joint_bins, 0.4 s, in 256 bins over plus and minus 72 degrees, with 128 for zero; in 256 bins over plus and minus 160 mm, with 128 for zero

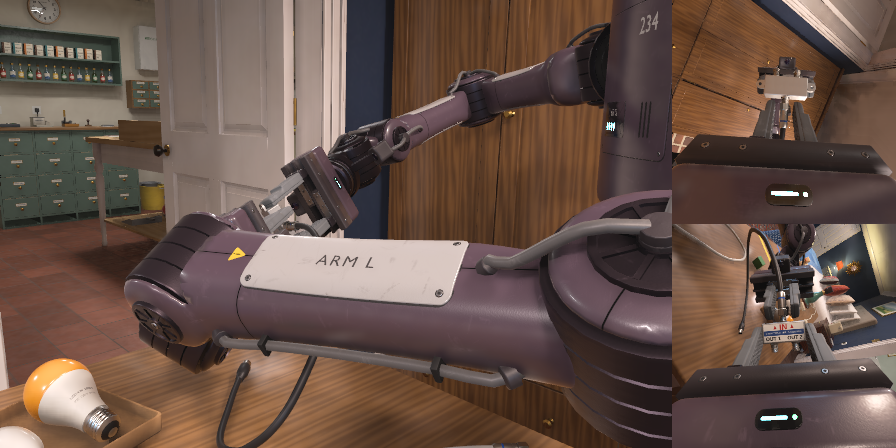R joints 78 60 -98 113 -6 12 -173, 535 -16 162, 34 90 -29, 49 9 86, 54. L joints 49 37 -55 74 -52 64 -35, 523 22 164, -20 -96 19, 47 7 88, 23. Torso joints 645. Base. Camera 402 631 294, 11 -97 -20, -99 -11 1

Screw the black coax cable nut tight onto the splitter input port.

128 128 128 128 128 128 128 93 103 119 154 131 131 125 147 18 128 128 128 128
